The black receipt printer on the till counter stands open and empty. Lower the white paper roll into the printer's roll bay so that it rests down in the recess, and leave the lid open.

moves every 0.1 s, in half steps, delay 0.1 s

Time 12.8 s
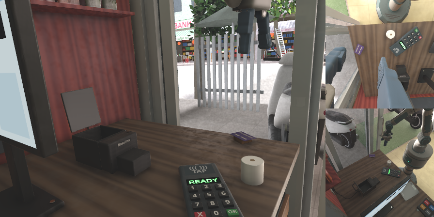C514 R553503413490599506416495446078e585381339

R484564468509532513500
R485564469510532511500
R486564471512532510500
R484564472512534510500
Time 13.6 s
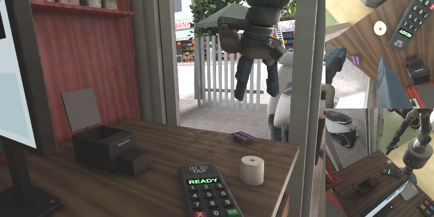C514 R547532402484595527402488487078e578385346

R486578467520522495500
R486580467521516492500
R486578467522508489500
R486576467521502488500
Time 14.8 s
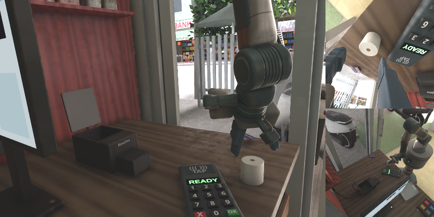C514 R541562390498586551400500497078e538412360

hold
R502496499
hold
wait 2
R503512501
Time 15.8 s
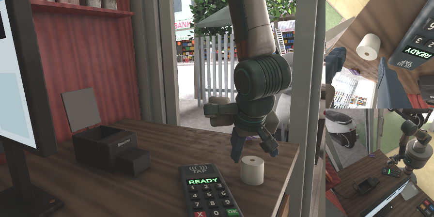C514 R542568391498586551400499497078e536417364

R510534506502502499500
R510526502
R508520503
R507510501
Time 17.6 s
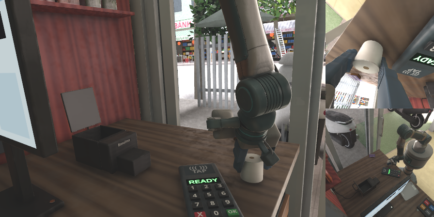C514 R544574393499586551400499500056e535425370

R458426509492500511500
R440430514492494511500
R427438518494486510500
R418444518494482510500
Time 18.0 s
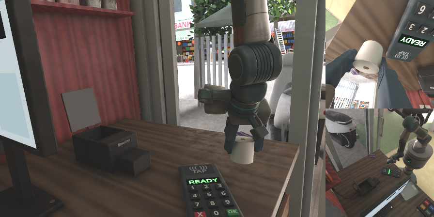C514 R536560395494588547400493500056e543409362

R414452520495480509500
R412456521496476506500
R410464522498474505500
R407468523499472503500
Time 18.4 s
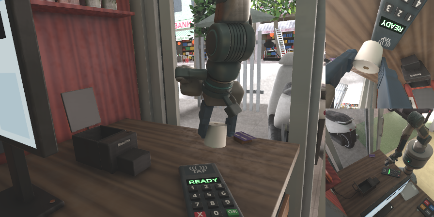C514 R519551399483589543402487487056e547402355

R406474522501472502500
R404478522501470502500
R404486522504468503500
R405490524504468503500
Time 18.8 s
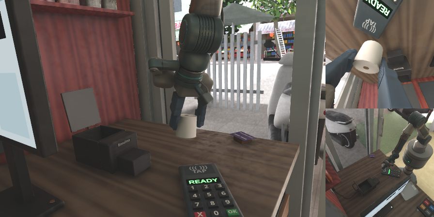C514 R500546403474589538406487468056e545402353

R405496524504468500500
R406496526504470500500
R415498526504474500500
R426498525505476502500
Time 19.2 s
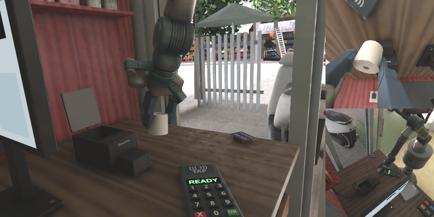C514 R480545408466588534416488448056e540407355

R437496522505480502500
R454496516503486501500
R468496511503490501500
R477496511502492499500
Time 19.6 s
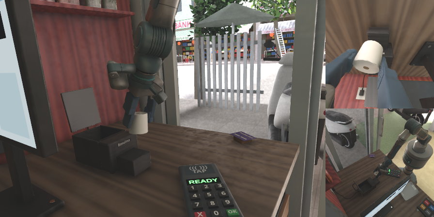C514 R467545413461587531424489436056e536412357

R477498511504494498500
R477498511504494498500
R478498509504494498500
R469496515504492498500
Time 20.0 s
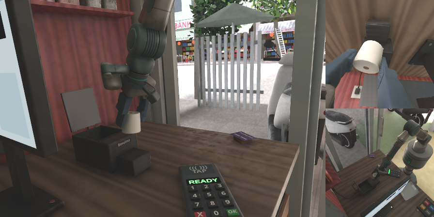C514 R462545415460586531427490432056e534415359

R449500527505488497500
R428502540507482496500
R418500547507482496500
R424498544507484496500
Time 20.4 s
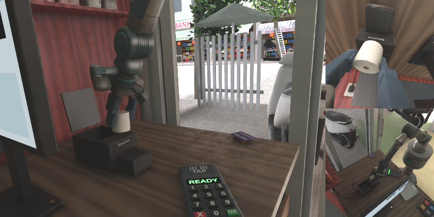C514 R452546420459586530433494426056e530421361

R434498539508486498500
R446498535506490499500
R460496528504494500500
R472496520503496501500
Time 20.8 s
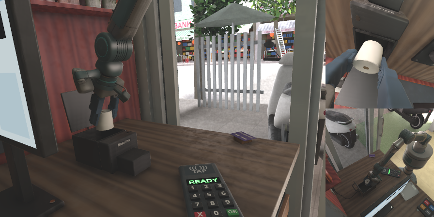C514 R438546428459586529441499420056e524432364

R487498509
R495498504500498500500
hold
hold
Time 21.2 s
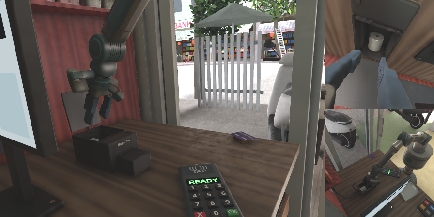C514 R433546431458586529442500418047e523436365

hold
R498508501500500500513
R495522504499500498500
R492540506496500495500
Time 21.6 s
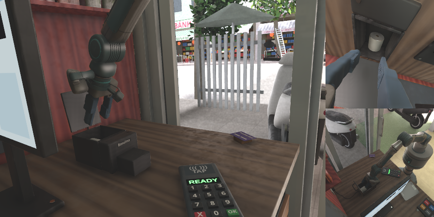C514 R433548431459586529443500418058e523437365

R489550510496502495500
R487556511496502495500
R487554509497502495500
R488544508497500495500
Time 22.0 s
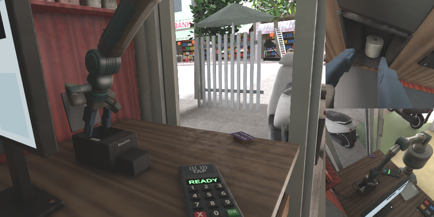C514 R430558434462589527442499419060e519448368

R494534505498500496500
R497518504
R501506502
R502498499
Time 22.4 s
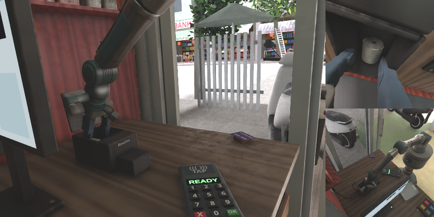C514 R428565435465590526442500419060e517458369

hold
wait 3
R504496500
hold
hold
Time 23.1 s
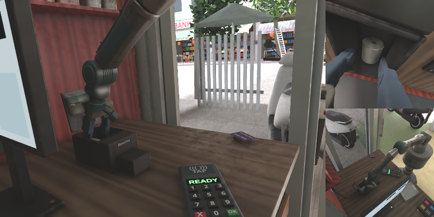C514 R428565435464590526442500419060e517458369

hold
R502506499
R500516500
R500524500
R500522500
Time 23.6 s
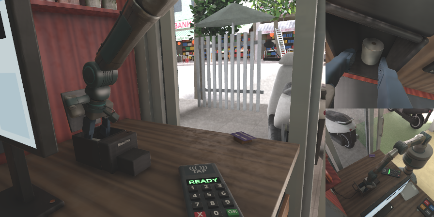C514 R428567435464590526442500419060e517460369

R500524500
R498522501500502500500
R500522500
R500518500
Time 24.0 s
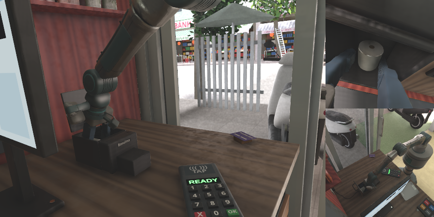C514 R428572435465590526441500419060e516465369

hold
hold
hold
R502496499500500500487
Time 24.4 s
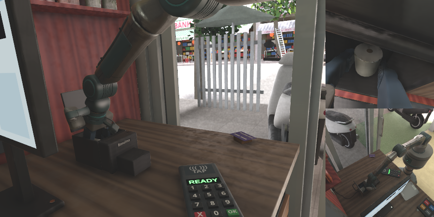C514 R427575435465590526441500419060e516468369

hold
hold
hold
hold
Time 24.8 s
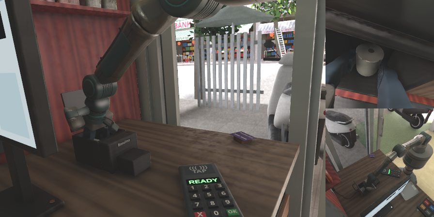C514 R427575435465590526441500419054e516468369

hold
R504498498500500500490
hold
hold
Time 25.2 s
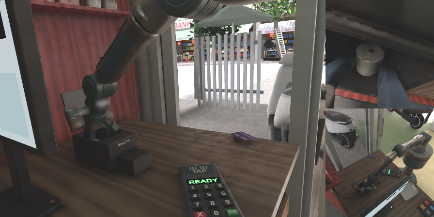C514 R427575435465590526441500419054e516468369

hold
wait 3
R504488500
R505478497
R509466496501500502500
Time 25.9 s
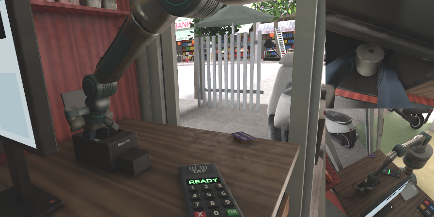C514 R428574435465590526441500419054e516468369

R515462490
R520466486
R520474486
R515486490
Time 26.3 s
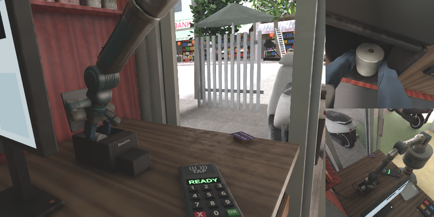C514 R430568433464590526441500419054e517459369

R509492496
R505496497498498501500
hold
hold
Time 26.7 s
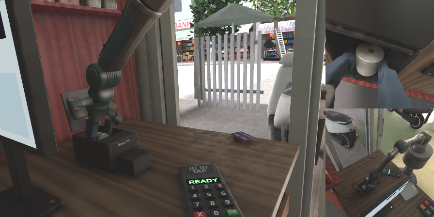C514 R431567433464590525442499419054e518456369

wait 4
R502494499
hold
hold
hold
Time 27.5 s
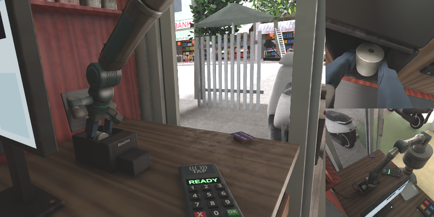C514 R431567433464590525442499419054e518455369

R502512499502502499500
R501526497
R501532497
R502526499
R502520499
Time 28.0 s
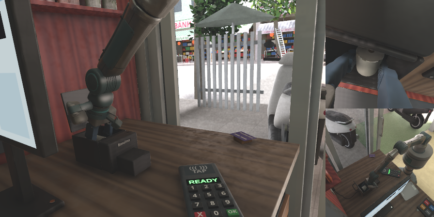C514 R431571432465590526441500419054e517459369

R504518498
hold
hold
R504502498500500500510
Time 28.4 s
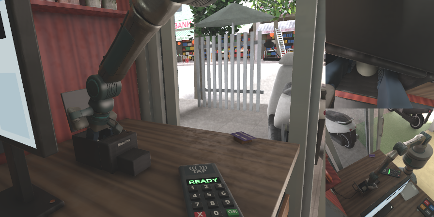C514 R431575433465590526441500419054e516462369

R504502498500500500506
hold
hold
R502494499
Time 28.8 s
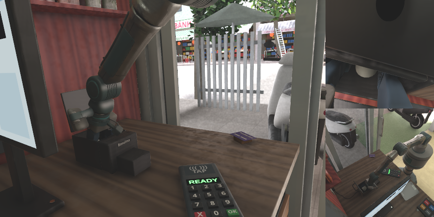C514 R431576432465590526441500419060e516463369

R502490499
R501486497
R501476497
R501464497
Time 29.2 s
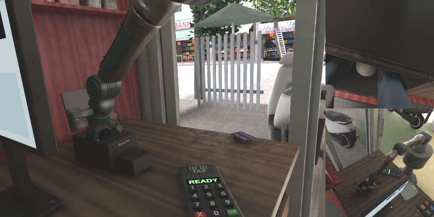C514 R431575432465590526441500419060e516462369

R502446499
R504432498
R505410497
R513400494
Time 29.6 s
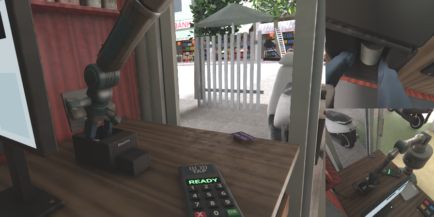C514 R431565432465590526441500419060e517454368

R525396483
R538406473500500500530
R546422466
R546440466
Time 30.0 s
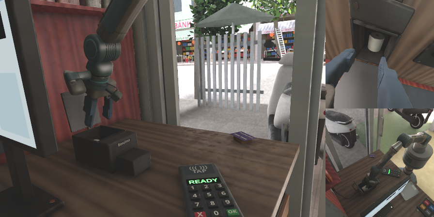C514 R435546429464590527441500419060e522436364

R538460473
R527472482
R515486490
hold
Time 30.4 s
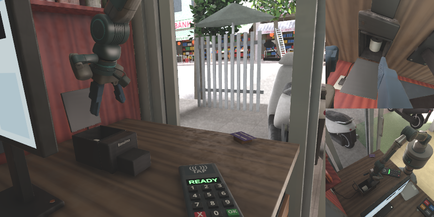C514 R442537424464589527441500419090e527424360

hold
hold
hold
hold
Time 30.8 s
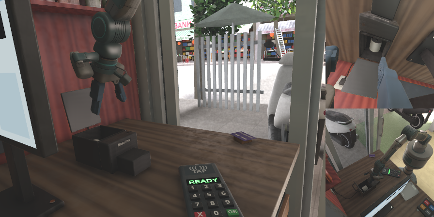C514 R443537424465590526441500419090e528423360

R502496499
hold
hold
hold
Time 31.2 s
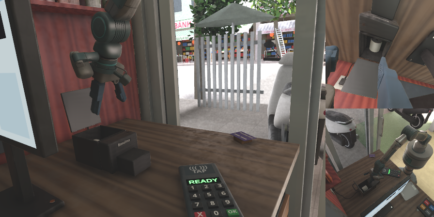C514 R443537423465590526441500419090e528423360

hold
hold
hold
hold
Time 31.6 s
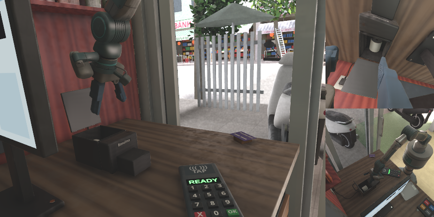C514 R443537423465590526441500419090e528423360

done
